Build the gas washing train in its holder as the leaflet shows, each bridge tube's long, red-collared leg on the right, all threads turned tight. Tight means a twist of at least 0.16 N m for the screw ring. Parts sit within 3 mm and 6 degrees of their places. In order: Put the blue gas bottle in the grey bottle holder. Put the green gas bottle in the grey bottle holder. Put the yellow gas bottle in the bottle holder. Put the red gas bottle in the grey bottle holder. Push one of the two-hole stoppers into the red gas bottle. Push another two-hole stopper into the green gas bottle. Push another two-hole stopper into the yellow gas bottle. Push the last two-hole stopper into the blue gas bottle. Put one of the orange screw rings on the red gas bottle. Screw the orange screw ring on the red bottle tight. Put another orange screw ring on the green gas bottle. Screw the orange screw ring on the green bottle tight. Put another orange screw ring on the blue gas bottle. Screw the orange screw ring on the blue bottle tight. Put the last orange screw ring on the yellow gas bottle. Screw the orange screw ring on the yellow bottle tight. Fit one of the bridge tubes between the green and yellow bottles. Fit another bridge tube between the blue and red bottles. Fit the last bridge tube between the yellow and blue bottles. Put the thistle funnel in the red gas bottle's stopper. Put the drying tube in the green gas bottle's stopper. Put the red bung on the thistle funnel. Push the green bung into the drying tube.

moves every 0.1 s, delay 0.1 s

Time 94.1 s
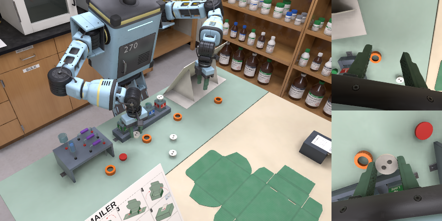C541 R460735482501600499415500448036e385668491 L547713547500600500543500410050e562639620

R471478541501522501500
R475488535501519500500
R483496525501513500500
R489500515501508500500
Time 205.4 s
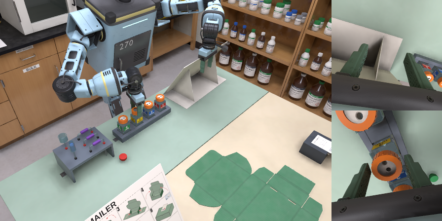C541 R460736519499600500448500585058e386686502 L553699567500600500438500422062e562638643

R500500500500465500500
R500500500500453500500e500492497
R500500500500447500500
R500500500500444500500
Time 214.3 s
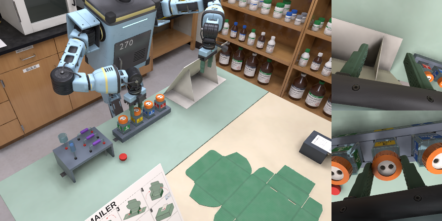C541 R460736519500600500571501570046e387673498 L553699567500600500438500422062e562638643

R500501500500556500500
R500501500501558501500
R500501500501557501500
R500502500500557500500e500503501
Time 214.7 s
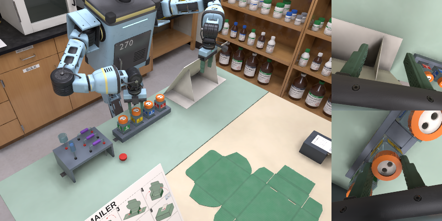C541 R460736519500600500600500498046e387675499 L553699567500600500438500422062e562638643

R500502501500557500500
R500501500501557500500
R500501500501557500500
R500501501501558500500
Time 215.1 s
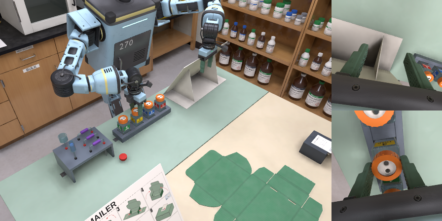C541 R460736519500600499565499424046e386677499 L553699567500600500438500422062e562638643

R500501501501557500500e501504501
R500501501501557500500
R500501501501557500500
R501501501502557500500
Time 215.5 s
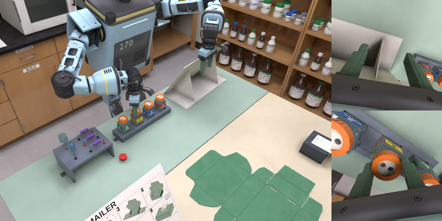C541 R460736518499600499486499401046e386679500 L553699567500600500438500422062e562638643

R501501501502557499500e499504501
R501501501501557499500
R501501501501557499500
R501501501501558499500
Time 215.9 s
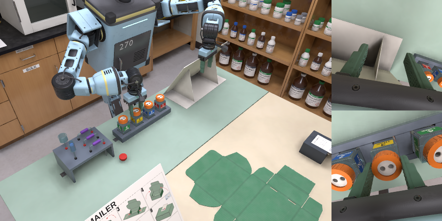C541 R460737518499600499417498444046e386681500 L553699567500600500438500422062e562639643

R501501501501552499500
R501501501501541499500e499503501
R501500500500527499500
R501500500500513500500
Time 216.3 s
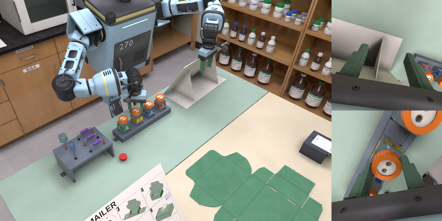C541 R460737519499600500401499513046e386684501 L553699567500600500438500422062e563639643

hold
hold
hold
R501500500500502500516
hold
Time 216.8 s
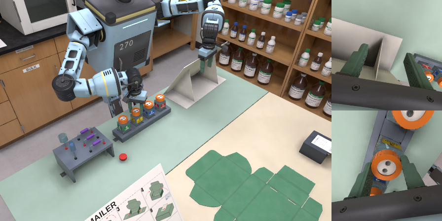C541 R460737519499600500403499523046e386684501 L553699567500600500438500422062e563638643

hold
hold
hold
hold
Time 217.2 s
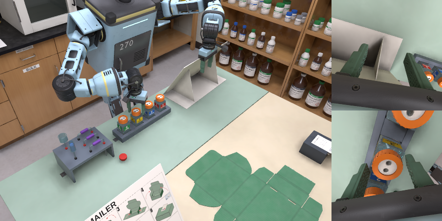C541 R460737519499600500403499524062e386684501 L553699567500600500438500422062e563639643

R500494500
R500486500
R500479499
R498476498500500500472
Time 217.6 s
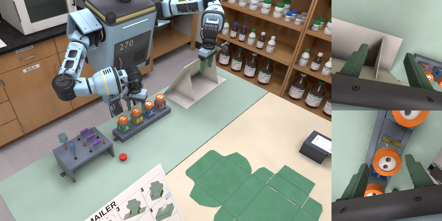C541 R460733519499600500403499524062e386683501 L553699567500600500438500422062e563639643

R493482493500502500500
R486491485500505500500
R475496475500508500500
R466496466500511500500
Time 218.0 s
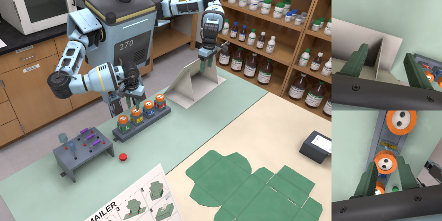C541 R456726514499600500404499529034e383679500 L553699567500600500438500422062e563639643

R460495459500513500500
R458495456500514500500
R456495454500515500500e461479513
R456495454500515500500
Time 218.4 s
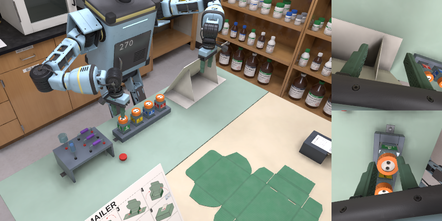C541 R439724496500600500412500547034e365673504 L553699567500600500438500422062e563639643

R456495453499515500500
R456497455500515501500
R462497460500513501500
R468499467500511500500
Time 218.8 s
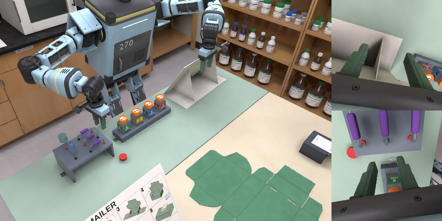C541 R420722477499600500425499566034e352666509 L553699567500600500438500422062e562638643

R477500477499508500500
R486500486499505500500
R494500493
hold
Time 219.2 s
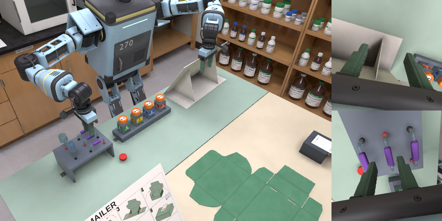C541 R411722468500600500432500573034e348664511 L553699567500600500438500422062e562638643

hold
hold
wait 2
R499504500
R498509501
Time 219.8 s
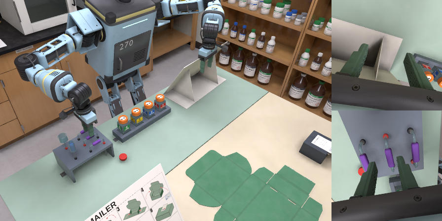C541 R411722468500600500432500573034e348664511 L553699567500600500438500422062e562638643

R497517501
R497521501
R498519501
R499513501
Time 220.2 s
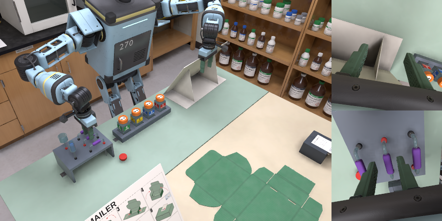C541 R410728468499600500432500573034e348665511 L553699567500600500438500422062e562638643

R500508500
hold
R500501500
R500500500501500501466
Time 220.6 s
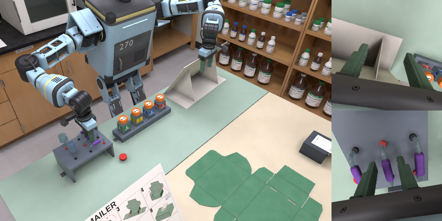C541 R410732468499600500432500573034e348666511 L553699567500600500438500422062e562638643

hold
R500500500500500500500
hold
hold
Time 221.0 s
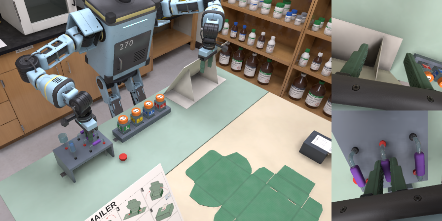C541 R410732468499600500432499573012e348666511 L553699567500600500438500422062e562638643

hold
hold
hold
R500493500
R500485500
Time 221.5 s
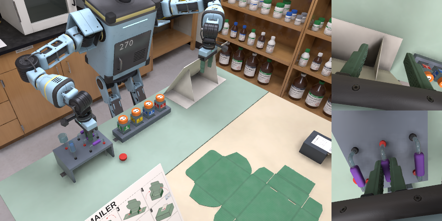C541 R410732468499600500432499573012e348666511 L553699567500600500438500422062e562638643

R500474500
R500465500
R500460499
R500459500
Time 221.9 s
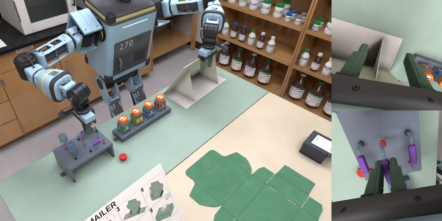C541 R410720468499600500432499573012e347664512 L553699567500600500438500422062e562638643

R502461502
R506465505
R516476515
R526487526e509499494
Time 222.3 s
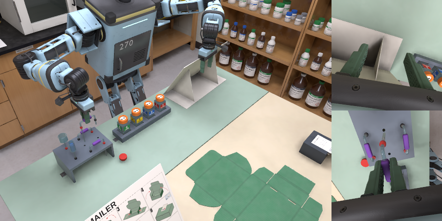C541 R412704470500600500432499573012e348662511 L553699567500600500438500422062e562638643

R535494535
R541495541
R544496545
R545495545
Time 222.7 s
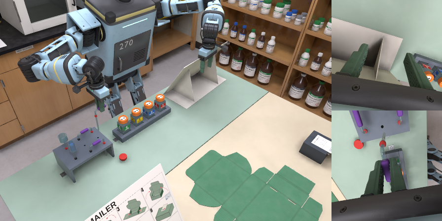C541 R427701486499600500432499573012e355663507 L553699567500600500438500422062e562638643

R542496542
R538497538e537506486
R531500531e532504489
R525504525e526501492
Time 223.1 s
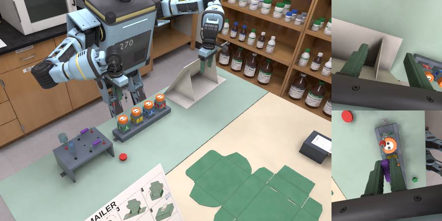C541 R444699503499600500432499573012e370667501 L553699567500600500438500422062e562638643

R518506518e517497495
R512505512e511497498
hold
R501501502
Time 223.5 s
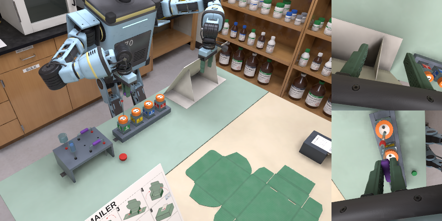C541 R451701510499600500432499573012e379666499 L553699567500600500438500422062e562638643

R500501500
hold
hold
hold
R500506500
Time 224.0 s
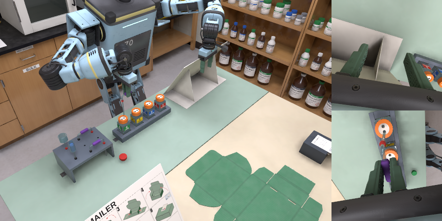C541 R451702510499600500432499573012e379667499 L553699567500600500438500422062e562638643

R500512500
R499514500
R499514500
R500518500
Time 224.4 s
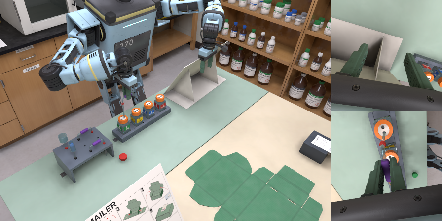C541 R451706510499600500432499573012e378668499 L553699567500600500438500422062e562638643

R500524500
R500527500
R500528500
R500524500
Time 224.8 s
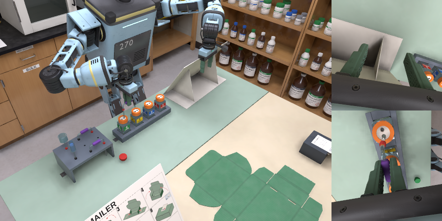C541 R451717510499600500432499573012e377672500 L553699567500600500438500422062e562638643

R500519500
R500517500
R500515501
R501512501
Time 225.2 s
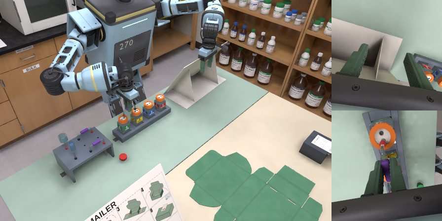C541 R451725510499600500432499573012e376675501 L553699567500600500438500422062e562638643

R501510500
hold
hold
R500501500
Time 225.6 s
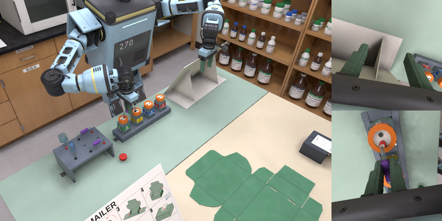C541 R451729510499600500432499573012e376677501 L553699567500600500438500422062e562638643

hold
R500501500500499500516
hold
hold
hold
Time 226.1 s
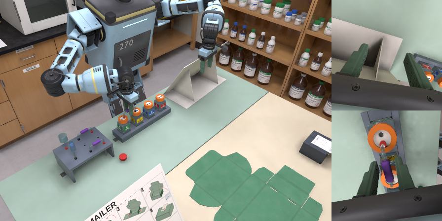C541 R451729510499600500431499572028e376677501 L553699567500600500438500422062e562638643

R500499500
hold
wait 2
R500493500
R499484499
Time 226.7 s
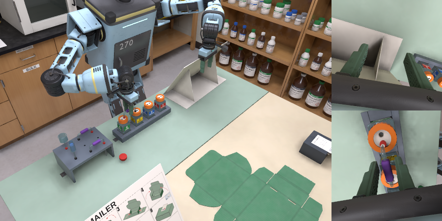C541 R451729510499600500431499572028e376677501 L553699567500600500438500422062e562638643

R497477496e497487498
R494475490500500500506
R486482477
R477493463
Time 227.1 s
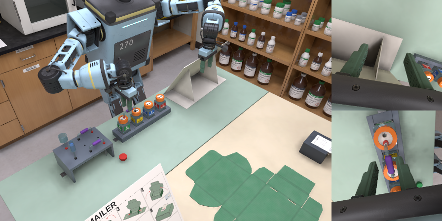C541 R450719507499600500431500572034e375672500 L553699567500600500438500422062e562638643

R470501451
R467505444
R465506441
R466506443
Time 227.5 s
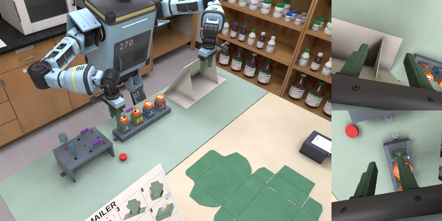C541 R437719486499600501431499573034e364669503 L553699567500600500438500422062e562638643

R468505447
R472505454
R480504466
R488503479
